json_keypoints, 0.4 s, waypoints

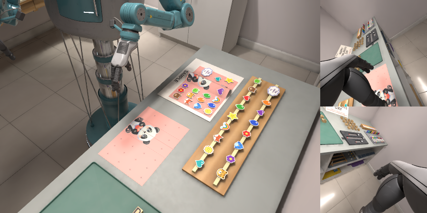R 457 -121 261, 0 0 -100, 100 0 0, 96, tips 15 -12 123, 21 106 124, 4 106 125. L 316 261 203, 0 0 -100, -100 0 0, 96, tips 15 12 123, 21 -106 124, 4 -106 125. Base. Camera 915 604 781, -65 -22 -73, -32 95 0
{"right": {"points": [456.9, -121.4, 380.8, 398.6, -121.4, 260.9, 514.6, -121.4, 260.7], "thumb": [15.0, -12.0, 123.1], "index": [21.2, 105.6, 124.3], "middle": [4.0, 106.3, 125.3]}, "left": {"points": [316.2, 260.6, 322.8, 258.1, 260.6, 202.8, 374.1, 260.6, 202.7], "thumb": [15.1, 12.0, 123.1], "index": [21.2, -105.7, 124.2], "middle": [4.1, -106.2, 125.3]}, "base": [0.0, 0.0, 0.000]}

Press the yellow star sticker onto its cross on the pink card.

{"right": {"points": [456.7, -121.2, 290.8, 398.7, -121.3, 170.9, 514.7, -121.2, 170.8]}, "left": {"points": [321.4, 260.3, 219.3, 258.4, 260.8, 101.8, 374.3, 260.9, 96.9]}, "base": [0.1, 0.0, 0.000]}
